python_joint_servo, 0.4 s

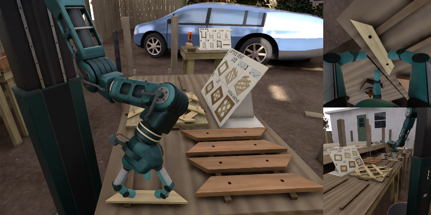R joints 4 22 74 -39 -108 -77, 472 -94 908, 0 0 -100, 43 90 0, 55, tips 0 -36 142, 31 18 142, -31 18 142. Torso joints 817. Base. Camera 723 -365 1321, -53 72 -45, 81 59 -1
arm.servo_j([0.075, 0.381, 1.287, -0.676, -1.883, -1.341])
arm.gripper.move(0.055)
arm.move_thumb(0.000, -0.036, 0.142)
arm.move_index(0.031, 0.018, 0.142)
arm.move_middle(-0.031, 0.018, 0.142)
torso.move(0.817)
base.move(0.000, 0.000, 0.000)

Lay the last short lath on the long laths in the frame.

arm.servo_j([0.073, 0.388, 1.176, -0.658, -1.802, -1.273])
arm.gripper.move(0.056)
